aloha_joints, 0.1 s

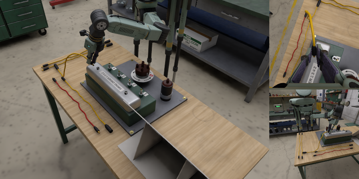R joints -44 96 66 76 -107 -102 -127, 800 -4 207, 1 -34 -94, -100 2 -2, 14. Torso joints 618. Base. Camera 1499 670 864, -64 -38 -67, -52 86 1
[-0.775, 1.675, 1.154, 1.326, -1.863, -1.789, -2.216, 0.11, 0.618, 0.000, 0.000, 0.000]

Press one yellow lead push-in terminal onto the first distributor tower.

[-0.867, 1.608, 1.089, 1.550, -1.947, -1.707, -2.422, 0.00, 0.618, 0.000, 0.000, 0.000]
